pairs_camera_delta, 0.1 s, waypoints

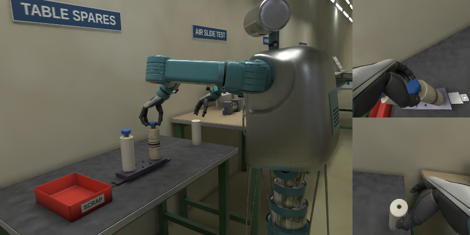R 140 -23 1597, -37 93 0, -39 -15 91, 80, tips 15 -1 124, 21 94 125, 4 94 125. L -110 26 1262, 4 98 18, 98 -1 -18, 43, tips 9 -17 123, 24 -73 125, 4 -77 125. Camera 472, -5 -98 -19

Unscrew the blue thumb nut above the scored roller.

R: position x=+1 y=+0 z=-1 rotation rx=+0.0 ry=+0.1 rz=+0.0 grip=-1 thumb thumb_x=+0 thumb_y=+0 thumb_z=+1 index index_x=+0 index_y=+0 index_z=+0 middle middle_x=+0 middle_y=+0 middle_z=+0 | L: position x=+1 y=-1 z=+1 rotation rx=+2.2 ry=+39.8 rz=+7.1 grip=+5 thumb thumb_x=+4 thumb_y=+2 thumb_z=+1 index index_x=-2 index_y=-5 index_z=+0 middle middle_x=+0 middle_y=-1 middle_z=+0
